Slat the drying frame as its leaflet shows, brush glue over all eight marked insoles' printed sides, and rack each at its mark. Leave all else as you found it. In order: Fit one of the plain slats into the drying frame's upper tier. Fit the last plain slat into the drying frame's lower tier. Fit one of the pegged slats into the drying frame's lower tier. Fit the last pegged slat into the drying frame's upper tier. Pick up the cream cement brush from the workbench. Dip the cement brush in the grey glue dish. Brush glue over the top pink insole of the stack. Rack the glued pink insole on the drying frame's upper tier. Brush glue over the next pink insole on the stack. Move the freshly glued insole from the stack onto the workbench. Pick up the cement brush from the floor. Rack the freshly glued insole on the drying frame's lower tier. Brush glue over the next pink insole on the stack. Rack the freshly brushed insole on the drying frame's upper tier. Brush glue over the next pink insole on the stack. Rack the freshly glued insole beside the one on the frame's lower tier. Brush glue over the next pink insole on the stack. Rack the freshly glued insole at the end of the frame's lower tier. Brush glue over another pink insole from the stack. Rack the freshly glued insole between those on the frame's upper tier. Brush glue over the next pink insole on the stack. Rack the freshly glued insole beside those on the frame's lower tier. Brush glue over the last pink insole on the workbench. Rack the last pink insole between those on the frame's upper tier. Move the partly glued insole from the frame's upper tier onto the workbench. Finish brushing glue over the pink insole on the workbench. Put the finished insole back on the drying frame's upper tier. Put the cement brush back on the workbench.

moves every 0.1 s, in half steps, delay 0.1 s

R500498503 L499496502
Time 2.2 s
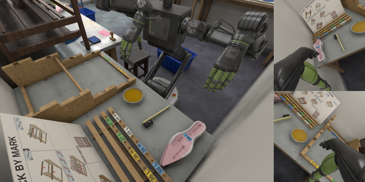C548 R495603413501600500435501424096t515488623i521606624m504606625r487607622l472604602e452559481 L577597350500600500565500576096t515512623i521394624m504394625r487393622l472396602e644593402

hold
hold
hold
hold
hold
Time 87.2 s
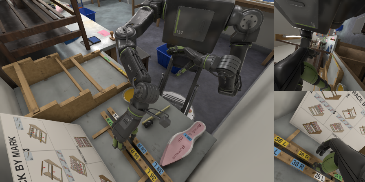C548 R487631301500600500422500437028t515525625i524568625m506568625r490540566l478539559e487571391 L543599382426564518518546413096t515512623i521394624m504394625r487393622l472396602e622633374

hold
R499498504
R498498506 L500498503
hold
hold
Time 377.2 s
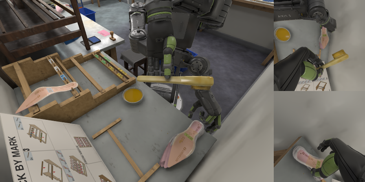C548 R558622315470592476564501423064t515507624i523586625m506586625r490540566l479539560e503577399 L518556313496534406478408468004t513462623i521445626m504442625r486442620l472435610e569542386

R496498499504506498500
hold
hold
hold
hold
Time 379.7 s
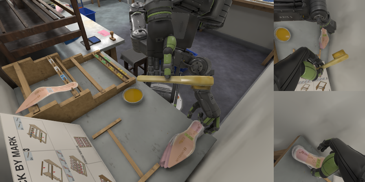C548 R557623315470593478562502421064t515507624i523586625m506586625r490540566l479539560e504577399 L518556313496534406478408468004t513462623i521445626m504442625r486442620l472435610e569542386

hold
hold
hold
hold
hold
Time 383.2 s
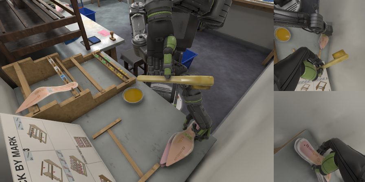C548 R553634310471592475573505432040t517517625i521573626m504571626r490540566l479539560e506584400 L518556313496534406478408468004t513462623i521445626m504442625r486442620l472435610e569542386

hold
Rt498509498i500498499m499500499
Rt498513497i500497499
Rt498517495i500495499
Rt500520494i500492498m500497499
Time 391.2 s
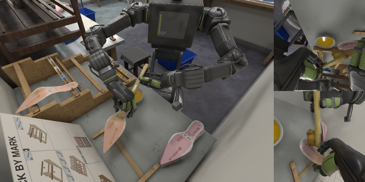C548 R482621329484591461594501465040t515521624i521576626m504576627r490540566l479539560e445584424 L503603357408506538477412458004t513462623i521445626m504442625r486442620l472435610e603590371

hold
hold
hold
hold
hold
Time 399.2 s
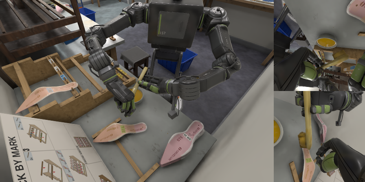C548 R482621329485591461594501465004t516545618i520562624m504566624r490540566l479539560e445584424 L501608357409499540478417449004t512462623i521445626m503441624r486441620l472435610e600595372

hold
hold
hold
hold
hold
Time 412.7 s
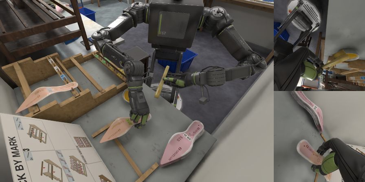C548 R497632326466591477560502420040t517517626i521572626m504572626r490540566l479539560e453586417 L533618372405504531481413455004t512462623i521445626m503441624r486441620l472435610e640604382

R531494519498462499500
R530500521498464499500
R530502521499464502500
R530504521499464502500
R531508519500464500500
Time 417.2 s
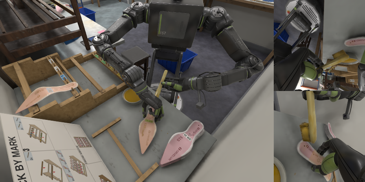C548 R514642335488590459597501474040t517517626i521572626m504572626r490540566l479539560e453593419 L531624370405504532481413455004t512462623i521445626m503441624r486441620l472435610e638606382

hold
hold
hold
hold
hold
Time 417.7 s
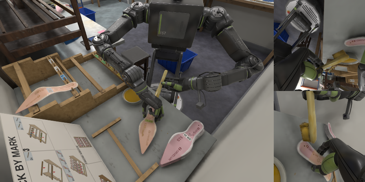C548 R514642335488590459597501474040t517517626i521572626m504572626r490540566l479539560e453593419 L531624370405504532481413455004t512462623i521445626m503441624r486441620l472435610e638606382

hold
hold
hold
hold
L501506493498498499500
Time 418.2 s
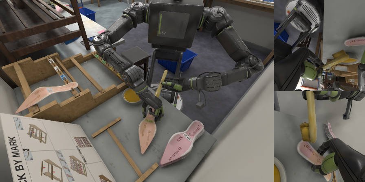C548 R514642335488590459597501474040t517517626i521572626m504572626r490540566l479539560e453593419 L531624370405504532481413455004t512462623i521445626m503441624r486441620l472435610e638606382

L502516483500496497500
L502520483500496497500
L502518486
L503522497498498499500
L503528505
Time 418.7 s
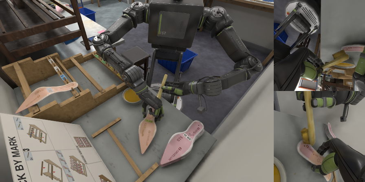C548 R514642334488590459597501474040t517517626i521572626m504572626r490540566l479539560e453593419 L532629366405506529481413455004t512462623i521445626m503441624r486441620l472435610e637607383

L497518495
L491506474
L488498463m501501502
L488496468m501502502
L497496497
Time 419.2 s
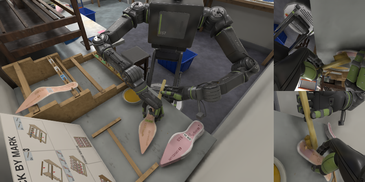C548 R514642334488590459597502474040t517517626i521572626m504572626r490540566l479539560e453593419 L530632360405506529481413455003t511463623i521447626m504442626r486439621l472435610e632607381

L508500528i499506498m500501500
L514500542m500500498
L514498539m499499498
L503498508
L491498476
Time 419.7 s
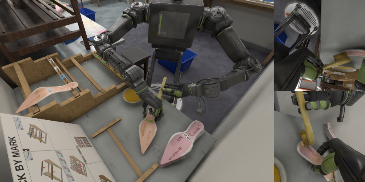C548 R514642335488590459597502474040t517517626i521572626m504572626r490540566l479539560e453592419 L532632366404506529481413456004t511463623i520446626m504441625r486439621l472435610e637608383

L485496463m500501500
L486496467
L495496488
L503498508
L507500519m501501501
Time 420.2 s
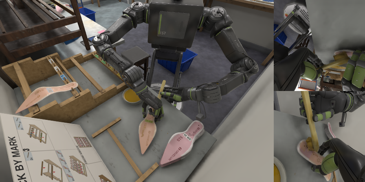C548 R514642335488590459597502474040t517517626i521572626m504572626r490540566l479539560e453593419 L530632360405506529481413455004t511463623i520446626m504441625r486439621l472435610e633608381

L506500521
L504500514
hold
hold
hold
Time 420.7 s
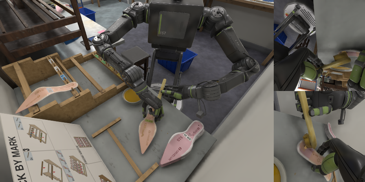C548 R514642335488590459597502474040t517517626i521572626m504572626r490540566l479539560e453593419 L531632363404506529481413455003t511463623i520446626m505442626r486439621l472435610e635608382

hold
hold
hold
hold
hold
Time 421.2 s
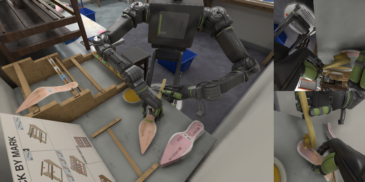C548 R514642335488590459597502474040t517517626i521572626m504572626r490540566l479539560e453593419 L531632363404506529481413455003t511463623i520446626m505442626r486439621l472435610e635608382

hold
L493496486
L489494470
L486492464
L488492471
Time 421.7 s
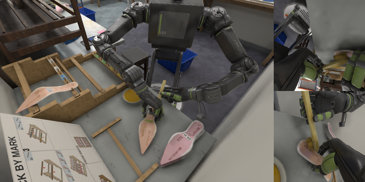C548 R514642334488590459597502474040t517517626i521572626m504572626r490540566l479539560e453593419 L529631358405506529481413455003t511463623i520446626m505442626r486439621l472435610e630607380

L498496496
L509504524
L514506539
L511502536
L502498507
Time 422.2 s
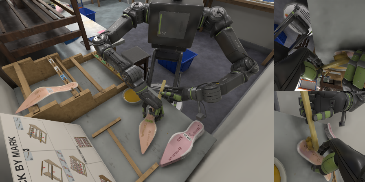C548 R514642335488590459597502474040t517517626i521572626m504572626r490540566l479539560e453593419 L531632362404506529481413456003t511463623i520446626m505442626r486439621l472435610e634608382

L492496479
L486492467
L488492471
L500498506
L514504542
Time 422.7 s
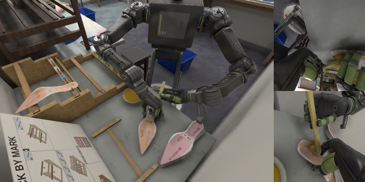C548 R513642334488590459597501474040t517517626i521572626m504572626r490540566l479539560e453593419 L529631357405506529480413455003t511463623i520446626m505442626r486440621l472435610e630607380

L521506558
L519502557
L511500536
hold
L500498503
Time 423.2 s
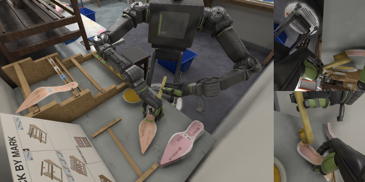C548 R514642335488590459597502474040t517517626i521572626m504572626r490540566l479539560e453592419 L532632368404506529481412456003t511463623i520446626m505442626r486440621l472435610e638609384

hold
hold
hold
L499498502501500498500
hold
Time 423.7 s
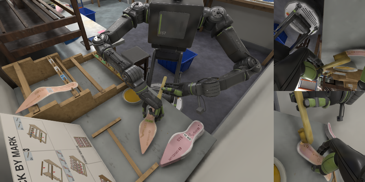C548 R514642335488590459597502474040t517517626i521572626m504572626r490540566l479539560e453593419 L532632368404507529481413455003t511463623i520446626m505442626r486440621l472435610e638609384

hold
hold
L493498475
L484496451
L479492442
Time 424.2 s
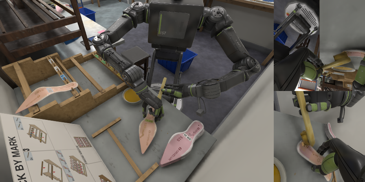C548 R514642335488590459597502474040t517517626i521572626m504572626r490540566l479539560e453593419 L531632362404507529480413455003t511463623i520446626m505442626r486439621l472435610e634608382

L481490449500500500500
L493496481
L505502515m499500499
L511504533m499500498r500501500
L511502530m499499498
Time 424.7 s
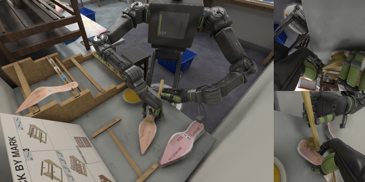C548 R514642335488590459597502474040t517517626i521572626m504572626r490540566l479539560e453592419 L530632359404507529480413455003t510461622i521446626m504441625r486442620l472435610e632608381

L502500507m499500498
L493496481t504490497
L488490471m500501501
L490490478
L502498510
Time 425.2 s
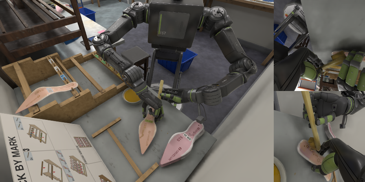C548 R513642334488590459597501474040t517517626i520572626m504572626r490540566l479539560e453593419 L528631356405507529480413455003t510461622i521445626m503441625r486442620l472435610e629607380

L516506543m501501500e534504513
L522506559m502502500e545504518
L517500557
L495486536m502503500
L473478513m500503499
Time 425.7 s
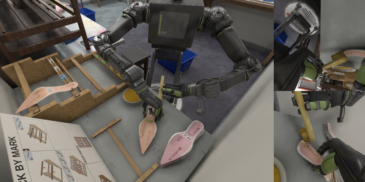C548 R514642335488590459597502474040t517517626i521572626m504572626r490540566l479539560e453593419 L531631367404507529481413455002t510461622i521445626m505442626r486442620l472435610e637608383

L471494509
L481514510
L488514487
L484502457
L481492443
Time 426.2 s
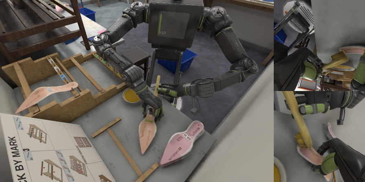C548 R514642335488590459597501474040t517517626i521572626m504572626r490540566l479539560e453593419 L525632364404506529480413455002t510461622i521446626m505442626r486441620l472435610e630608381

L481488452
L495496493
L512504537
L521506561
L522502559
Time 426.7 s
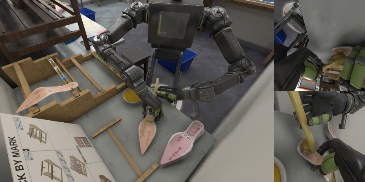C548 R514642335488590459597501474040t517517626i521572626m504572626r490540566l479539560e453592419 L525632365404507529480413455002t510461622i521446626m505442626r486442620l472435610e631608381

L512500537
hold
hold
Lm499500500
Lm498499499
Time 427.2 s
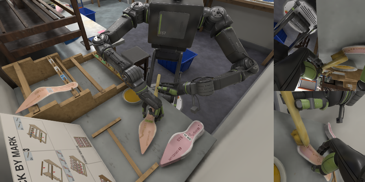C548 R514642334488590459597501474040t517517626i521572626m504572626r490540566l479539560e453593419 L527632369404507529480413455002t510461622i521445626m505442626r486442620l472435610e634609383

hold
L500498500m498500498
L493498478
L484496454m500502499
L480494440
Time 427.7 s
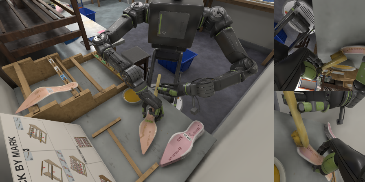C548 R514642334488590459597501474040t516517626i521572626m504572626r490540566l479539560e453592419 L525632365405506529480413455000t511457621i520448626m502441624r486443620l472435610e631608381

L479488445t503494498m502500501
L490492478
L502500510
hold
hold
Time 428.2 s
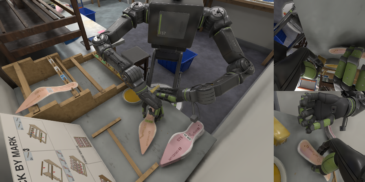C548 R514642335488590459597501474040t517517626i521572626m504572626r490540566l479539560e453593419 L524631359405507529480413455000t512455621i520449625m504441625r486443620l472435610e627607379

L500498503
hold
hold
hold
hold
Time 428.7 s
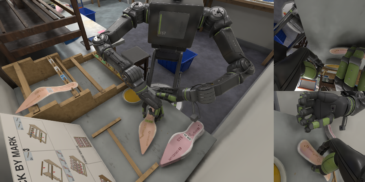C548 R514642335488590459597501474040t517517626i521572626m504572626r490540566l479539560e453593419 L524631359405507529480413455000t512455621i520449625m504441625r486443620l472435610e627607379

hold
hold
hold
hold
hold
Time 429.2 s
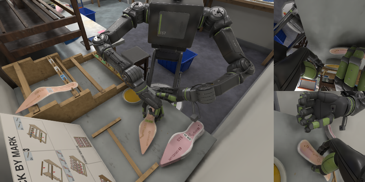C548 R514642335488590459597501474040t517517626i521572626m504572626r490540566l479539560e453593419 L524631359404507529480413455000t512455621i520449625m504441625r486443620l472435610e627607379

hold
hold
hold
hold
hold
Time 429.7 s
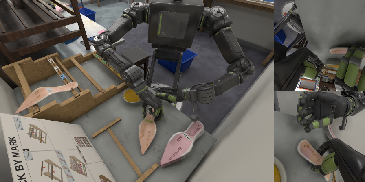C548 R514642335488590459597501474040t517517626i521572626m504572626r490540566l479539560e453593419 L524631359405507529480413455000t512455621i520449625m504441625r486443620l472435610e627607379

hold
hold
hold
hold
hold
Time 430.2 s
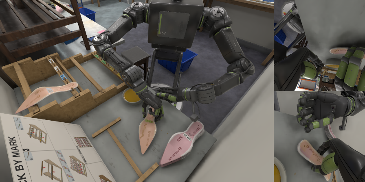C548 R514642335488590459597501474040t517517626i521572626m504572626r490540566l479539560e453593419 L524631359405507529480413455000t512455621i520449625m504441625r486443620l472435610e627607379

hold
hold
hold
hold
hold
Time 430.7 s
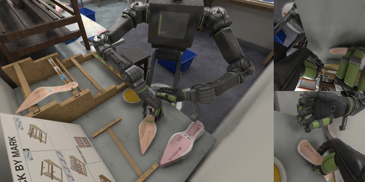C548 R514642335488590459597501474040t517517626i521572626m504572626r490540566l479539560e453593419 L524631359405507529480413455000t512455621i520449625m504441625r486443620l472435610e627607379

hold
hold
hold
hold
hold
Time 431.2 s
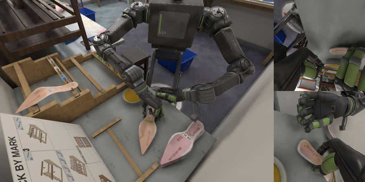C548 R514642335488590459597501474040t517517626i521572626m504572626r490540566l479539560e453593419 L524631359405507529480413455000t512455621i520449625m504441625r486443620l472435610e627607379

hold
hold
hold
hold
hold
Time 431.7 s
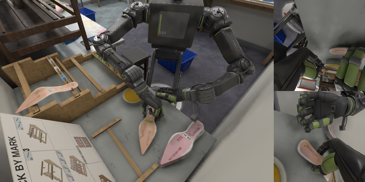C548 R514642335488590459597501474040t517517626i521572626m504572626r490540566l479539560e453593419 L524631359405507529480413455000t512455621i520449625m504441625r486443620l472435610e627607379

hold
hold
hold
hold
hold
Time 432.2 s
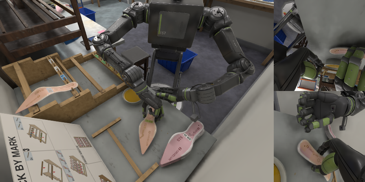C548 R514642335488590459597501474040t517517626i521572626m504572626r490540566l479539560e453593419 L524631359405507529480413455000t512455621i520449625m504441625r486443620l472435610e627607379

hold
hold
hold
hold
hold
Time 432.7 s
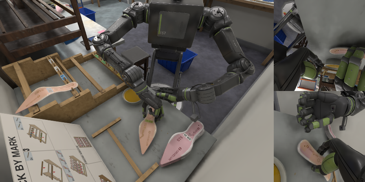C548 R514642335488590459597501474040t517517626i521572626m504572626r490540566l479539560e453593419 L524631359405507529480413455000t512455621i520449625m504441625r486443620l472435610e627607379

hold
hold
hold
hold
hold
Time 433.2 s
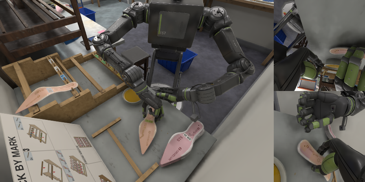C548 R514642335488590459597501474040t517517626i521572626m504572626r490540566l479539560e453593419 L524631359405507529480413455000t512455621i520449625m504441625r486443620l472435610e627607379

hold
hold
hold
hold
hold
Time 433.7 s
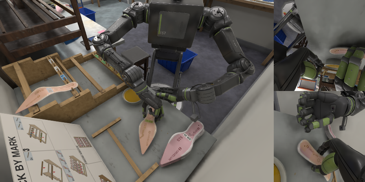C548 R514642335488590459597501474040t517517626i521572626m504572626r490540566l479539560e453593419 L524631359405507529480413455000t512455621i520449625m504441625r486443620l472435610e627607379

hold
hold
hold
hold
hold
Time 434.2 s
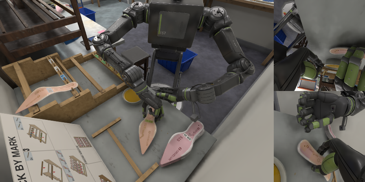C548 R514642335488590459597501474040t517517626i521572626m504572626r490540566l479539560e453593419 L524631359405507529480413455000t512455621i520449625m504441625r486443620l472435610e627607379

hold
hold
hold
hold
hold
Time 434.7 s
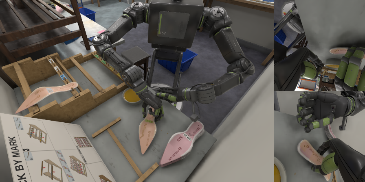C548 R514642335488590459597501474040t517517626i521572626m504572626r490540566l479539560e453593419 L524631359405507529480413455000t512455621i520449625m504441625r486443620l472435610e627607379

hold
hold
hold
hold
hold
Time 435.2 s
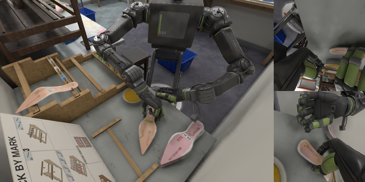C548 R514642335488590459597501474040t517517626i521572626m504572626r490540566l479539560e453593419 L524631359405507529480413455000t512455621i520449625m504441625r486443620l472435610e627607379

hold
hold
hold
hold
hold
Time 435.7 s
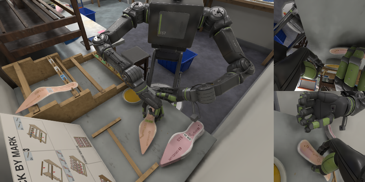C548 R514642335488590459597501474040t517517626i521572626m504572626r490540566l479539560e453593419 L524631359405507529480413455000t512455621i520449625m504441625r486443620l472435610e627607379

hold
hold
hold
hold
hold
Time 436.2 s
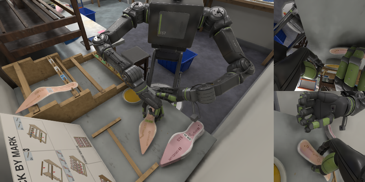C548 R514642335488590459597501474040t517517626i521572626m504572626r490540566l479539560e453593419 L524631359405507529480413455000t512455621i520449625m504441625r486443620l472435610e627607379

hold
hold
hold
hold
hold
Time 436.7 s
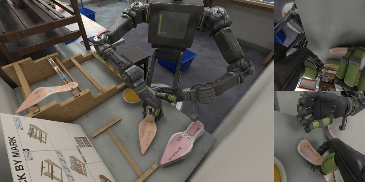C548 R514642335488590459597501474040t517517626i521572626m504572626r490540566l479539560e453593419 L524631359405507529480413455000t512455621i520449625m504441625r486443620l472435610e627607379

hold
hold
hold
hold
hold
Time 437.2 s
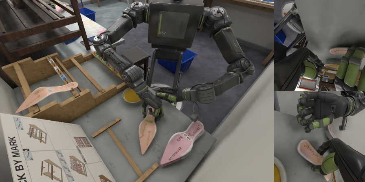C548 R514642335488590459597501474040t517517626i521572626m504572626r490540566l479539560e453593419 L524631359405507529480413455000t512455621i520449625m504441625r486443620l472435610e627607379

hold
hold
hold
hold
hold
